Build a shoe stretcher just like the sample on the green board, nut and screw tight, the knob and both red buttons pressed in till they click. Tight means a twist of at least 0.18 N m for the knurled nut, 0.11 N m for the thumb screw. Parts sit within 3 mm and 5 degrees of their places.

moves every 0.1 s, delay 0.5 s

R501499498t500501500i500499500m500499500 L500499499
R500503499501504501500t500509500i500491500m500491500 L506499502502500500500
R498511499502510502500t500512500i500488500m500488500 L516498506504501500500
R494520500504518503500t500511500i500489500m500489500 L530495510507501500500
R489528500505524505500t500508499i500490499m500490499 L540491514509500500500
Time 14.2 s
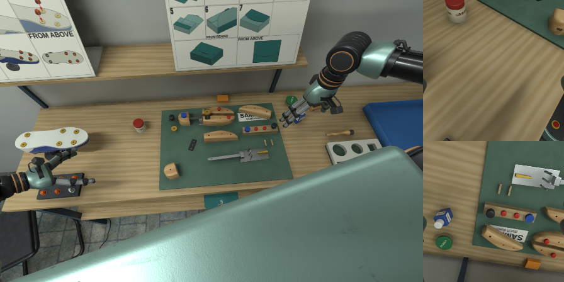C562 R576639347500600500406500467126t500425646i512574647m488574647e628560290 L383673315562557554567497425126t500575645i512426647m488426647e393616223

R485532500505529506500t500507500i500489500m500489500 L547487516512500500500
R480535498504533507500t500506500i500489500m500489500 L551481516514499499500
R473537497503537507500t500506500i500488500m500488500 L556475515515498498500
R466536495502539507500t500507500i500489500m500489500 L556467513516497497500
R462533493500540508500t500508500i500489500m500489500 L553461510517496496500
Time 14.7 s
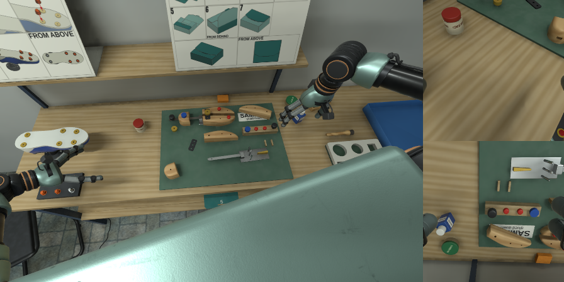C562 R573647347496600505401496490105t500438646i512560647m488560647e627576285 L394671319563552558566504425126t500575645i512426647m488426647e399620220

R457530491498540508500t500508500i500488500m500488500 L548455506518494495500
R453527489497540508500t500509500i500488500m500488500 L544449503518493494500
R448523487495539508500t500509500i500488500m500488500 L537443499518492493500
R447522485492538508500t500509500i500488500m500488500 L530440496517491492500
R449526485488534507500t500509500i500493500m500493500 L523440492516490492500
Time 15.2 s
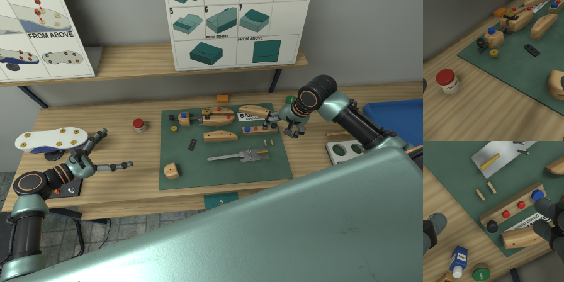C562 R560664347490599513412485546081t500447646i512545647m488545647e613605275 L419659327561536570569520430126t500575645i512426647m488426647e410626213

R453530486485528506500t500512500i500494500m500494500 L517442490515490493500
R471528491486516505500t500512500i500496500m500496500 L511455491511492494500
R491521497490506504500t500512500 L505471494507495496500
R501512500495501502500t500505499i500494499m500494499 L503485497504498498500
Rt500503500i500499500m500499500 L502494498
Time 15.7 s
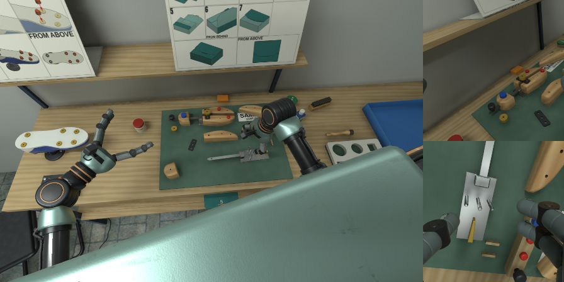C562 R533679340484598510471486595049t500461646i512527647m488527647e572631262 L440627328550503586582531451126t500575645i512426647m488426647e431630201

Rt500502500
hold
hold
R501499499
R502499499 L501499499
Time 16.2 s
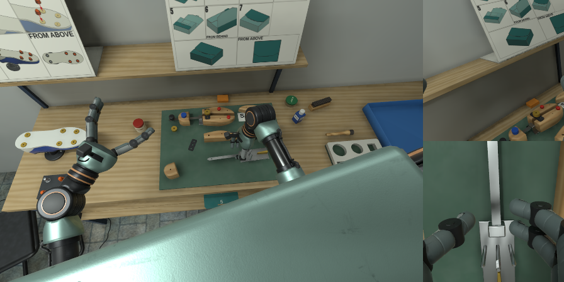C562 R525689338480598497485500599031t500474645i512521646m488521646e563632265 L442613325543490590587531462126t500575645i512426647m488426647e438630196

R502499498
L501499498
hold
hold
hold
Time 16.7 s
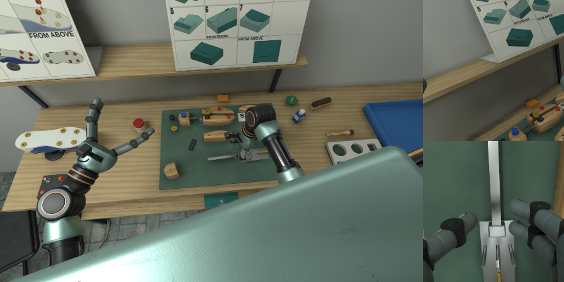C562 R525688338480598497485500599030t500476646i512522647m488522647e564632265 L442613325543490590587531462126t500575645i512426647m488426647e438630197

R498507501
R496516501
R495523501
R496524500500500501500
R498522500
R500516499
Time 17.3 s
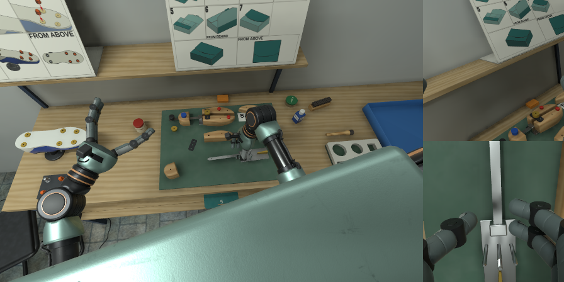C562 R525688338480598497485500599030t500476646i512522647m488522647e564632265 L442613325543490590587531462126t500575645i512426647m488426647e438629196

R500508499
hold
hold
Rt500505500i500495500m500495500
Rt500506500
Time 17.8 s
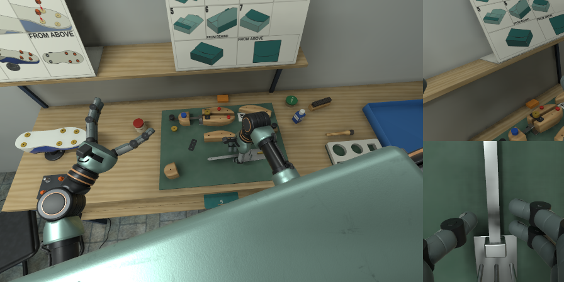C562 R523700338479598497485500599030t500476646i512522647m488522647e561633266 L442613325543490590587531462126t500575645i512426647m488426647e438629196

Ri500494500m500494500
Rt500506500i500494500m500494500
Rt500506500i500494500m500494500
Rt500506500i500494500m500494500
Rt500506500i500494500m500494500
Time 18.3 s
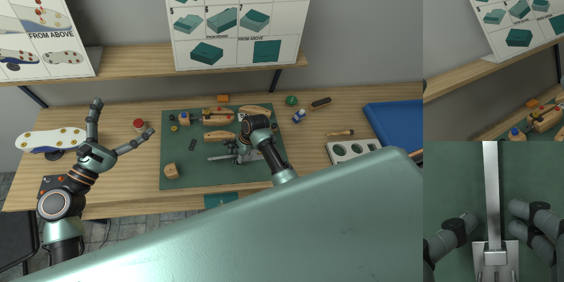C562 R523701338479598497485500599024t500479646i512520647m488520647e561633266 L442613325543490590587531462126t500575645i512426647m488426647e438629196

Rt500506500i500499500m500497500
Rt500506497i500495497m500495497
Rt500512493i500490495m500490495
Rt500517490i500485493m500486493
Ri500486494
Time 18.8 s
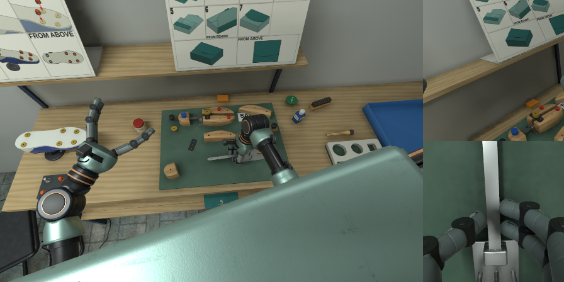C562 R523701338479598497485500599009t500486646i512513647m488513647e561633266 L442613325543490590587531462126t500575645i512426647m488426647e438629196

Rt500516493
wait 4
R500498500
hold
hold
hold
R501498497500504500500
R502498495500509499500
R502499493501514499500
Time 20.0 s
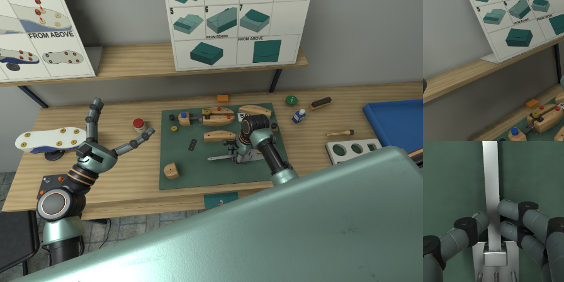C562 R523702338479598497485500599007t500488645i512512646m488512646e561633266 L442613325543490590587531462126t500575645i512426647m488426647e438629196

R501499492501517500500
R501499493500515500500i500489496m500485494
R501498495500512500500
hold
hold
hold
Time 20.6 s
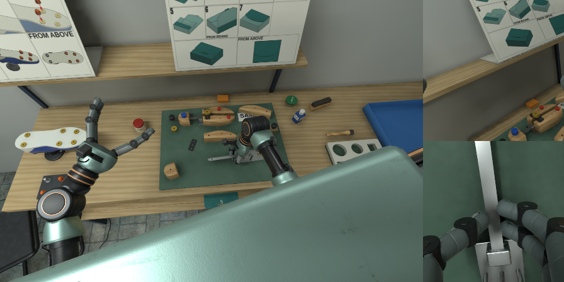C562 R524701337480598500496500600007t500488645i512511646m488513647e561633263 L442613325543490590587531462126t500575645i512426647m488426647e438629196

Rt500508496i500494497m500492497
Rt500501500i500499500m500501500
Rt500499500i500501500m500502500
Rt500498500i500503500m500503500
Rt500497500i500504500m500504500
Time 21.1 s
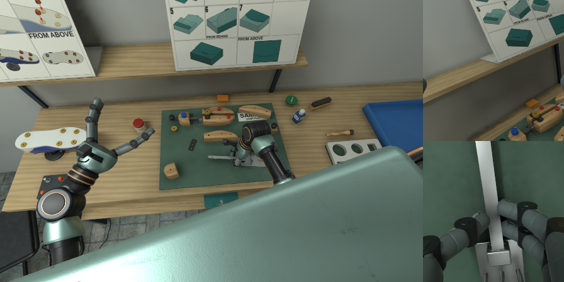C562 R524701335480598503513500599007t500488645i512511646m488513647e562633259 L442613325543490590587531462126t500575645i512426647m488426647e438629196

Rt500495500i500505500m500504500
Ri500504500m500502500
hold
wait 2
R500495499500501500500
R500488499501501499500
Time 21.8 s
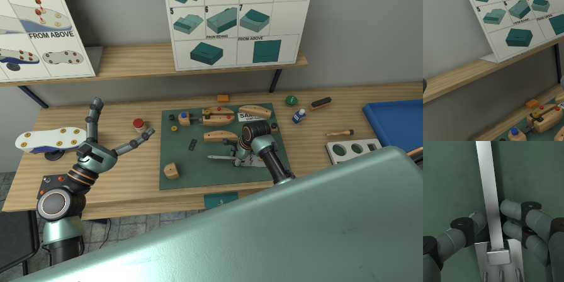C562 R524701336480598503513500599017t500483646i512516647m488518647e562633260 L442613325543490590587531462126t500575645i512426647m488426647e438629196

R504480505503502498500t500492500i500508500m500507500
R511474516506504496500t500484500i500516500m500516500
R520474530508505494500t500484500i500516500m500516500
R527480543511505494500
R532486549511505494500 L501499500
R534488552510506494500
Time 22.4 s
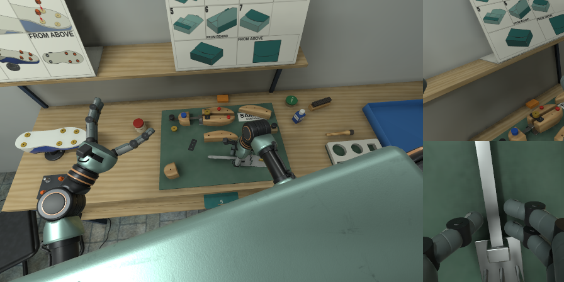C562 R524699336481598504514499599020t500481646i512518647m488518647e561633259 L442613325543490590587531462126t500575645i512426647m488426647e438629196

R534488553509506494500
R534489553507505495500
R533490552504505495500
R533491552501505495500
R531494549500505496500
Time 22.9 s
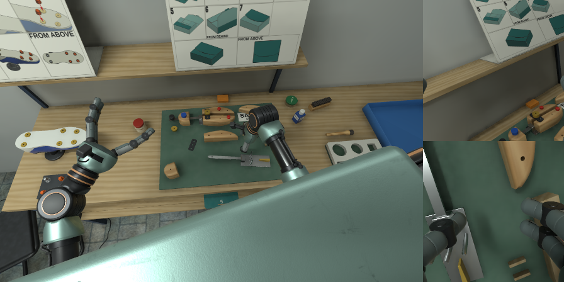C562 R536688355491597521522481596053t500464646i512534647m488534647e569631270 L442613325543490590587531462126t500575645i512426647m488426647e438630197

R527500543500505496500
R519506529
R509510514
R502510502
hold
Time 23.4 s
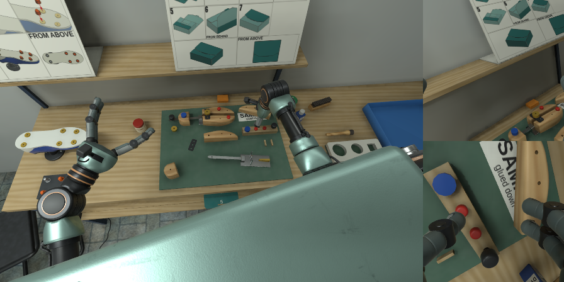C562 R554684383502596528528472592054t500464646i512535647m488535647e572624292 L442613325543490590587531462126t500575645i512426647m488426647e438630196

hold
hold
hold
hold
R500506500
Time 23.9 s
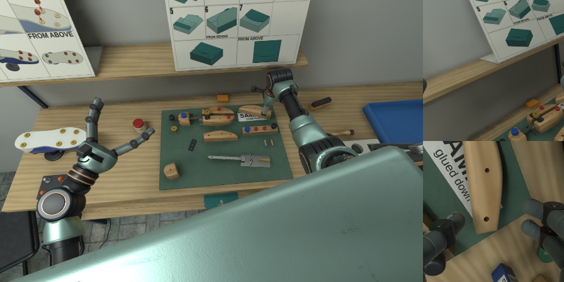C562 R560688394506596528531472591054t500464646i512535647m488535647e570620299 L442613325543490590587531462126t500575645i512426647m488426647e438629196

R500514502
R500521503499501499500
R500523502498501499500
R500520501496500499500
R501514500495500500500
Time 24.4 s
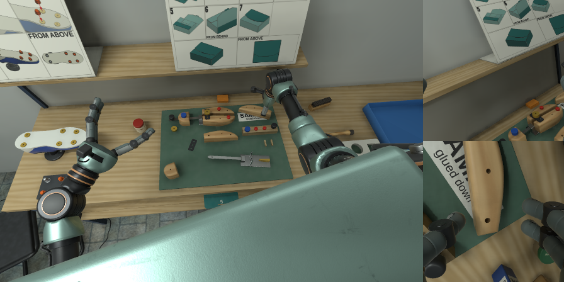C562 R560689394506596528531471591054t500464646i512535647m488535647e569620300 L442613325543490590587531462126t500575645i512426647m488426647e438629196

R500506499496500500500
hold
hold
Rt500505500i500496500m500495500
R500499499t500512500i500488500m500487500
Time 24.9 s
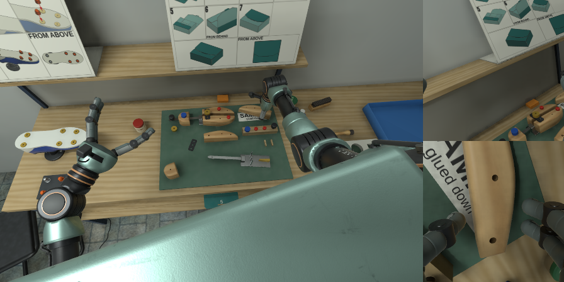C562 R560699395507597523531476592054t500464646i512535647m488535647e564617307 L442613325543490590587531462126t500575645i512426647m488426647e438629196

Rt500513500i500488500
Rt500513500i500487500m500487500
Rt500502499i500499499m500499499
Rt500509496i500492497m500495497
Rt500518492i500486495m500488495
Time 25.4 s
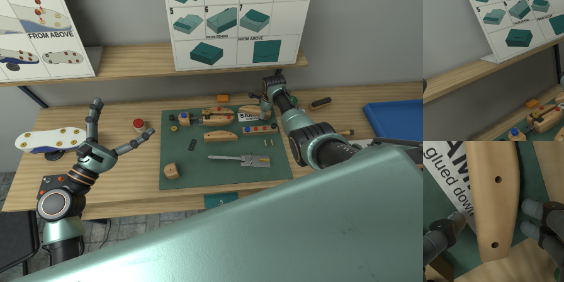C562 R560700395507597521531478592046t500468646i512532647m488531647e563616308 L442613325543490590587531462126t500575645i512426647m488426647e438629196

Rt500522490i500482494m500484494
Rt500521491
Rt500522492i500480494m500483495
Rt500522492
hold
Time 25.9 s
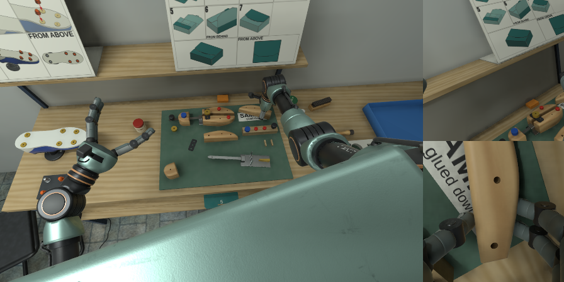C562 R560700395507597521531478592031t500476645i512526646m488523646e563616308 L442613325543490590587531462126t500575645i512426647m488426647e438629196

hold
R500491499503500500500
R500483498506500500500
R500472497507498500500
R499466494506494500500
R498472486501483497500
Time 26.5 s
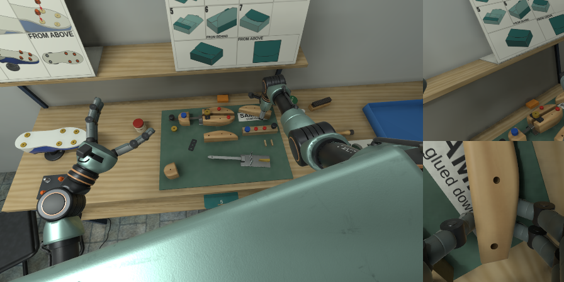C562 R560700395507597521531478592031t500476645i512525646m488522646e563616308 L442613325543490590587531462126t500575645i512426647m488426647e438629196

R496487478496472493500
R494495474493465491500
R493497474492464492500
R494496474492464493500
R494496473492463493500
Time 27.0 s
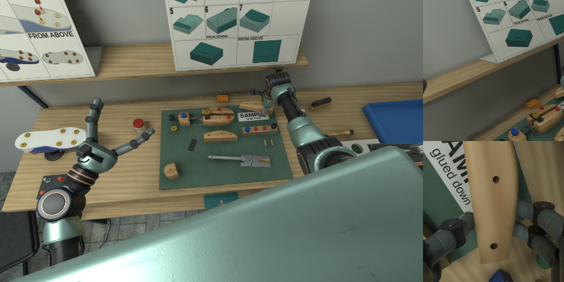C562 R560688393506595530521470593031t500476645i512525646m488522646e570621298 L442613325543489590587531462126t500575645i512426647m488426647e438629196

R494496473492463494500
R494497473493464495500
R494497474493464496500
R494497473493463497500
R494496474493463498500
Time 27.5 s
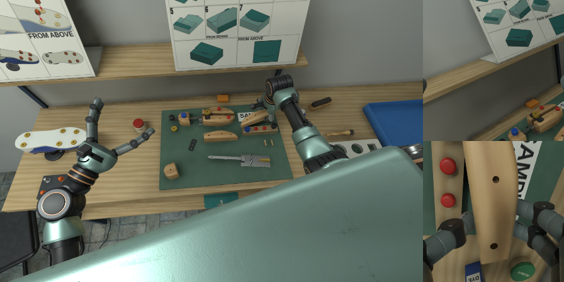C562 R557686379504598520456483588030t500476645i512525646m488522646e573624290 L442613325543490590587531462126t500575645i512426647m488426647e438629196

R495496473493462498500
R495496474494463499500
R494496474494464500500
R494497473494463500500
R494497473494463501500
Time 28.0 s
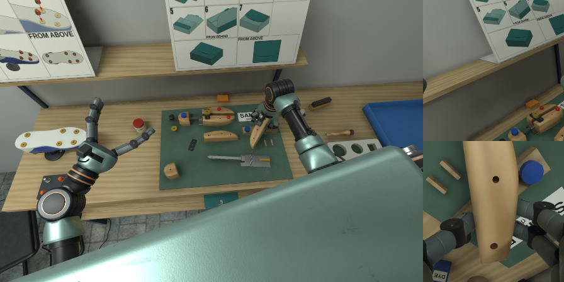C562 R554686367501599511413495550030t500476645i512525646m488522646e575626285 L442613325543490590587531462126t500575645i512426647m488426647e438629196

R494497473494463502500
R494496473494462503500
R494496474495463504500
R494497473495463504500
R494497474495463505500
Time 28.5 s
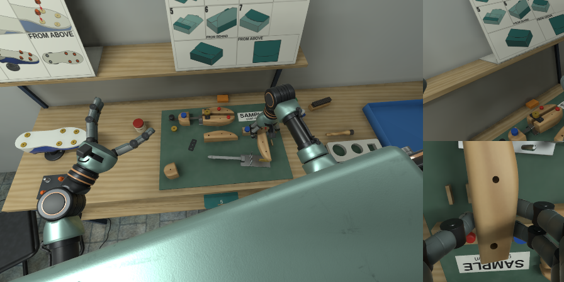C562 R551684353498600499402498480030t500476645i512525646m488522646e578627278 L442613325543490590587531462126t500575645i512426647m488426647e438630196

R494497473495462506500
R494496475496465506500
R495498478496470506500
R496501485497479504500
R498505491498489502500
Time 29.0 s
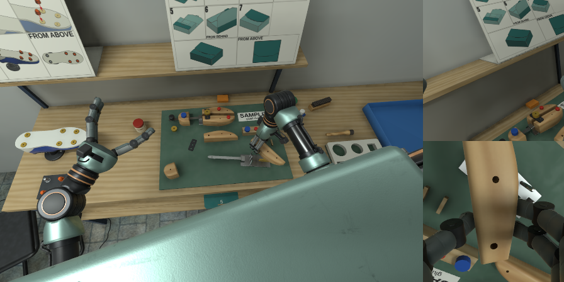C562 R548683339496599488436488424030t500476645i512525646m488522646e579628272 L442613325543490590587531462126t500575645i512426647m488426647e438630196

R500504496499496501500
R500501498
R500499499
hold
L500499498
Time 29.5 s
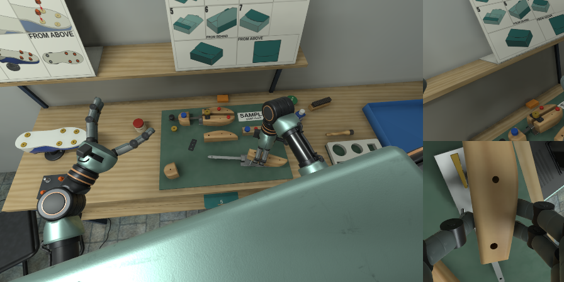C562 R546683330495598480477480405030t500476645i512525646m488522646e578629268 L442613325543490590587531462126t500575645i512426647m488426647e438630197

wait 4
R500500499501500499500
R499502498501501499500
R498503497501503499500
R499504496501504498500
R499504496501503498500
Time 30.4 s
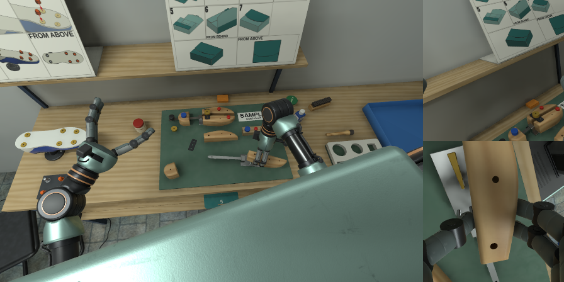C562 R546684329495598480478479405030t500476645i512525646m488522646e578629267 L442613325543490590587531462126t500575645i512426647m488426647e438630196

R499504497
R500505499
R500505499
R500505499
R500498499
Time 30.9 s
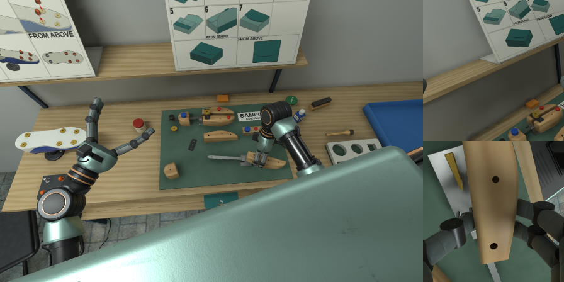C562 R545686328496598481474481405030t500476645i512525646m488522646e576630265 L442613325543490590587531462126t500575645i512426647m488426647e438629196

R499497499
hold
hold
hold
hold
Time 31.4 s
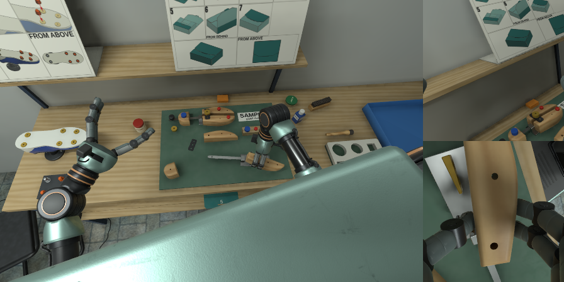C562 R545688329497598482473482405030t500476645i512525646m488522646e576630265 L442613325543490590587531462126t500575645i512426647m488426647e438630197

R500495499
R500492499
R500493500
R500496499
hold
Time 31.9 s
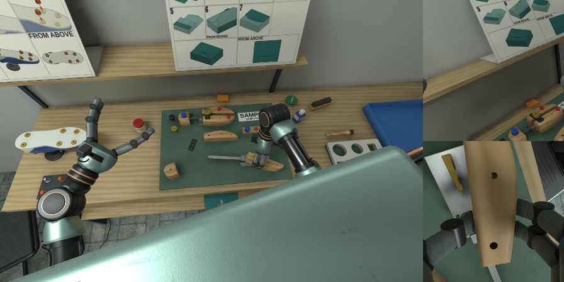C562 R545688328496598482473481405030t500476645i512525646m488522646e576630265 L442613325543490590587531462126t500575645i512426647m488426647e438629196

hold
hold
hold
R500499499500500495500
R499499499500500491500
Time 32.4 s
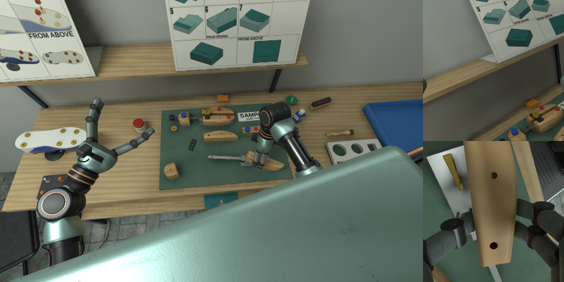C562 R545686328496598482473481405030t500476645i512525646m488522646e576630265 L442613325543490590587531462126t500575645i512426647m488426647e438630196

R498498499499500490500
R498498499499500491500
R499499499499500494500
hold
hold
Ri500481493m500485495
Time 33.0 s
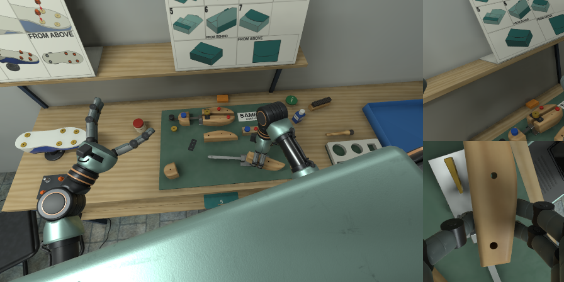C562 R545686328504598481472483406030t500476645i512525646m488522646e570631265 L442613325543490590587531462126t500575645i512426647m488426647e438630196

hold
R500500499501500499500
R501502500
R501504500
R501505500
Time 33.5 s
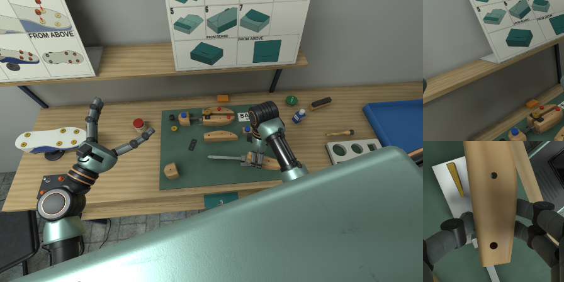C562 R545686328511597480471484406030t500476645i512525646m488522646e566632265 L442613325543490590587531462126t500575645i512426647m488426647e438629196

R500505499
R500504499
R500504499
R500505499
R500505499
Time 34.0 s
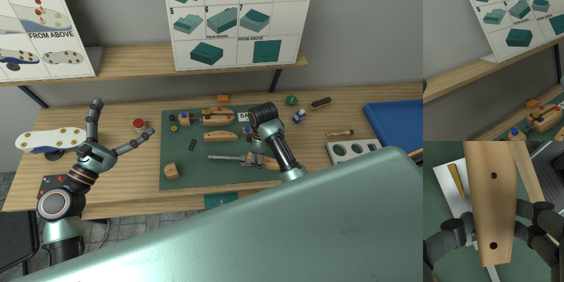C562 R545687328512597481471485406030t500476645i512525646m488522646e566632265 L442613325543490590587531462126t500575645i512426647m488426647e438629196

R500505499
R500505499
R500505499
R500504499
R500504499
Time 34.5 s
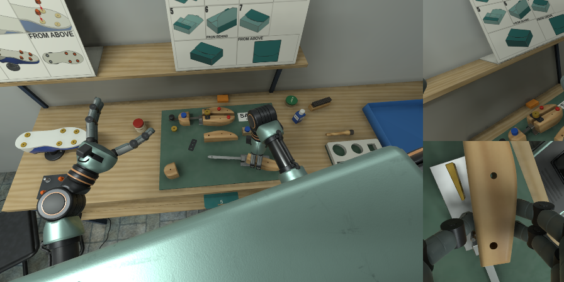C562 R545690328511597481471485406030t500476645i512525646m488522646e565632265 L442613325543490590587531462126t500575645i512426647m488426647e438629196

R500505499
R500505499
R500505499
R500505499
R500505499
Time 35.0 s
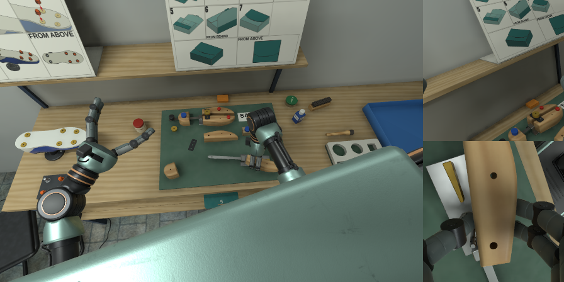C562 R545693328512597481471485406030t500476645i512525646m488522646e565632265 L442613325543490590587531462126t500575645i512426647m488426647e438629196

R500504499
R500504499
R500505499
R500504499
R500503499
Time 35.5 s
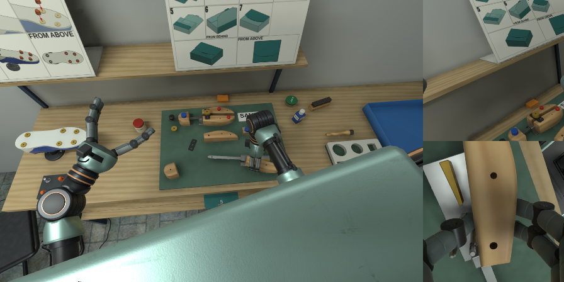C562 R545697328512597481471485406030t500476645i512525646m488522646e564632265 L442613325543490590587531462126t500575645i512426647m488426647e438629196

hold
R500500499
hold
hold
Rt500517494i500485496m500489497
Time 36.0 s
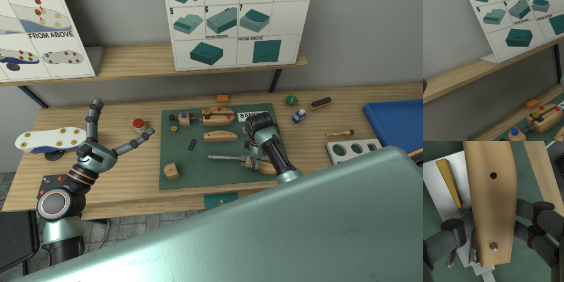C562 R545699328512597481471485406030t500476645i512525646m488522646e564632265 L442613325543490590587531462126t500575645i512426647m488426647e438629196

Rt500506498i500495499m500496499
Rt500499500i500501500m500501500
Rt500498500i500502500m500502500
Rt500497500i500503500m500503500
hold
hold
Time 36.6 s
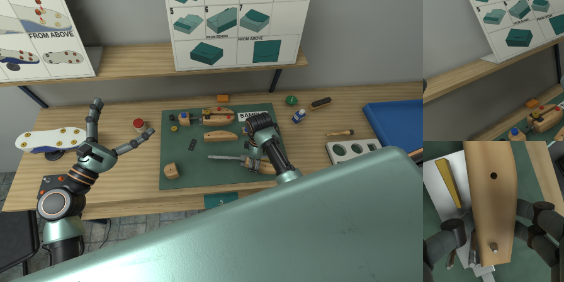C562 R545700328512597481471485406030t500476645i512525646m488522646e564632265 L442613325543490590587531462126t500575645i512426647m488426647e438630197

Rt500499500i500499500m500502500
R501498499500501500500t500499500i500499500m500502500
R501494499501505500500t500499500m500502500
R500488500502511499500
R498480501505521499500t500499500m500501500
R496475503507530498500t500495500i500504500m500505500
R491479508508534499500t500491500i500508500m500509500
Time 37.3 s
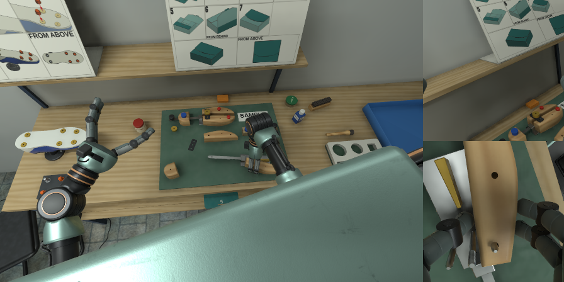C562 R545700328512597481470485406038t500472645i512528646m488526646e564632265 L442613325543490590587531462126t500575645i512426647m488426647e438630196

R484487513510536500500i500508500
R481492517511537501500
R481492517510537502500
R481492517509538504500
R480492517509538505500
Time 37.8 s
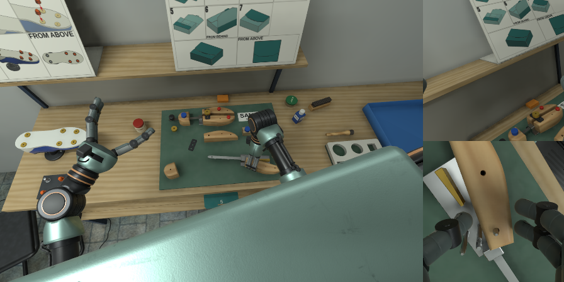C562 R544691330508599485440493420043t500469645i512529646m488530647e566632264 L442613325543489590587531462126t500575645i512426647m488426647e438630196

R481493517507538505500
R481493517505539506500
R481494517502539507500
R480494518500538507500
R480495518498537507500
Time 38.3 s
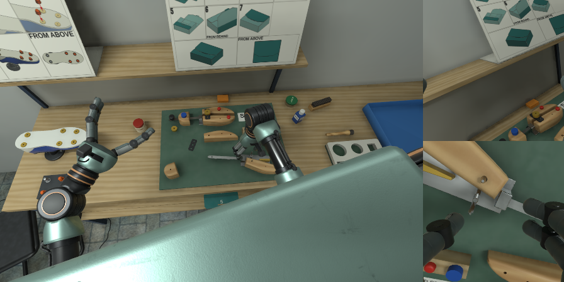C562 R535688338500600498406500467056t500463645i512536646m488536647e562633264 L442613325543490590587531462126t500575645i512426647m488426647e438630196

R481495518496538507500
R481495518494538506500
R480495518492538505500
R480496519491538505500
R481497518491537505500
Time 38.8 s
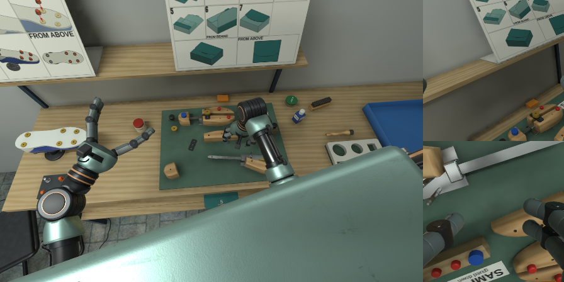C562 R523684348492599508409489540056t500463645i512536646m488536647e554632270 L442613325543490590587531462126t500575645i512426647m488426647e438630197

R483500516491535504500
R484504515492531503500
R491509509495519502500
R496512503498508501500
R500508499
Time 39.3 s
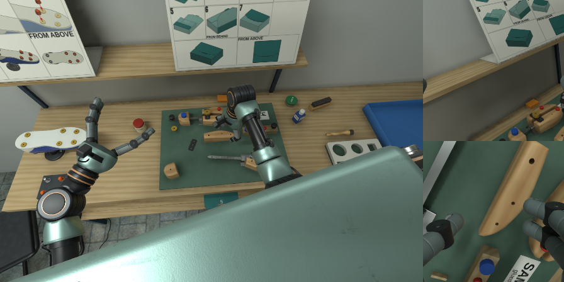C562 R514683357487599503450491586056t500463645i512536646m488536646e548630280 L442613325543490590587531462126t500575645i512426647m488426647e438629196

hold
hold
R500500499500500500500
hold
hold
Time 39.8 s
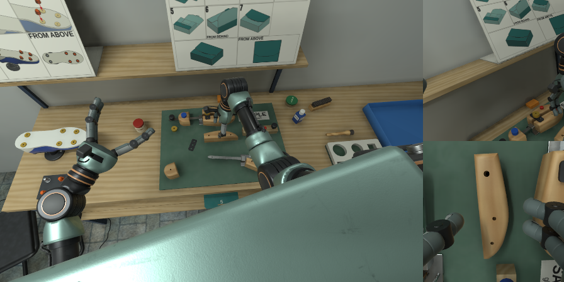C562 R507687363483599498491501600056t500463645i512536646m488536647e544626289 L443613325543490590587531462126t500575645i512426647m488426647e438629196

R500506499
R498514498
R498520498
R498521499501500501500
R500519499
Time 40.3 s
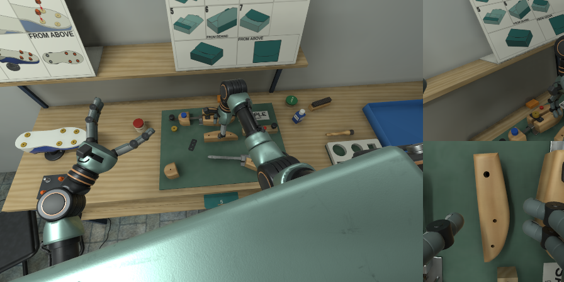C562 R507687363483599498491500600056t500463645i512536646m488536647e544626289 L442613325543490590587531462126t500575645i512426647m488426647e438629196

R501513499
R501506499
hold
R500500499
Rt500504500i500496500m500496500
